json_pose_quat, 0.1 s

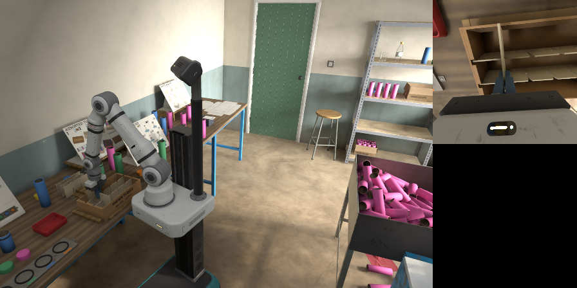R 183 -369 102, 0 0 -100, -98 -22 0, 2. Base. Camera 837 917 1057, -73 -53 -43, -59 81 1
{"arm": {"position": [0.183, -0.369, 0.102], "rotation": [0.001, 0.780, -0.626, 0.002], "gripper": 0.002}, "base": [0.000, 0.000, 0.000]}

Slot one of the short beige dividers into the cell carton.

{"arm": {"position": [0.182, -0.370, 0.079], "rotation": [0.002, 0.780, -0.625, 0.003], "gripper": 0.000}}
